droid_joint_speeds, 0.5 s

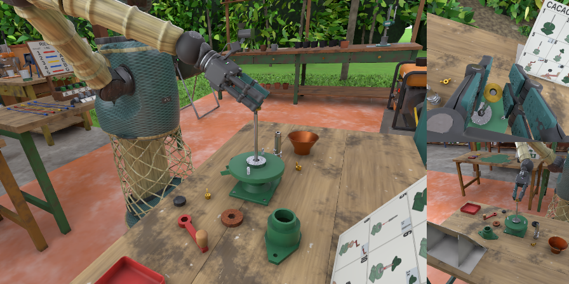R joints 146 36 32 111 -117 -27 -99, 863 -194 285, 80 18 -57, 22 -98 0, 26. Torso joints 504. Base. Camera 1207 -730 453, -63 66 -41, 74 66 -8

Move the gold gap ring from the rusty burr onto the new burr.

[-0.04, 0.01, 0.01, 0.01, -0.07, -0.01, 0.05, 0.82, 0.000, 0.000, 0.000, 0.000]
